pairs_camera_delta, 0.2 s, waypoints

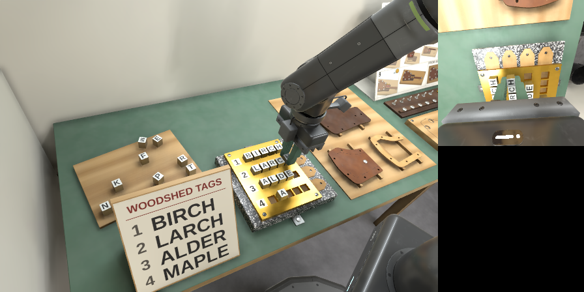R 166 24 677, -10 68 73, 41 70 -59, 17. Base. Camera 554, 10 -67 -74

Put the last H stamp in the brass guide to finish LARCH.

position x=-1 y=+3 z=+4 rotation rx=+0.1 ry=-0.1 rz=+0.0 grip=-17
